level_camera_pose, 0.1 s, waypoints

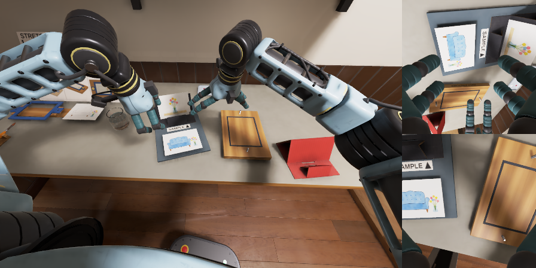R 60 320 390, -9 96 28, 98 3 22, 112, tips 19 -94 114, 19 95 113, -19 92 115, -19 -94 113. L -134 288 310, 12 94 32, -24 -29 93, 64, tips 19 40 124, 19 -40 123, -19 -40 124, -19 40 123. Base. Head 13 50. Camera 469, 0 76 64, 100 0 0
R515580348491596528598503522112t500500500i500500500m500500500r500500500 L466572327512594532476471593064t500500500i500500500m500500500r500500500 B500500500 E500500

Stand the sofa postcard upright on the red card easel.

Rt500500499m500502498 L467572327512594532476472593063 B473541510
